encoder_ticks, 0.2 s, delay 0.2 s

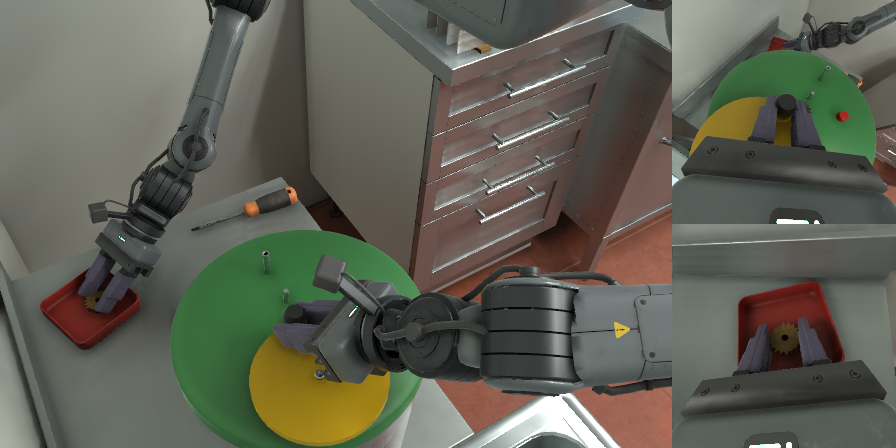R joints 6 33 -49 73 15 -13 -135, 517 -258 24, 81 13 -58, 15 -99 0, 38. L joints 23 69 -46 123 -38 5 -130, 397 153 310, 23 -77 -59, -96 -28 0, 23. Torso joints 472. Base. Camera 619 501 920, -42 -53 -74, -78 62 0
2118,2425,1486,2881,2222,1902,508,38,2308,2833,1522,3442,1614,2104,566,23,472,0,0,2048

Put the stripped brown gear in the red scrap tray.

2117,2427,1486,2883,2222,1900,508,53,2308,2833,1522,3443,1613,2103,567,0,472,0,0,2048
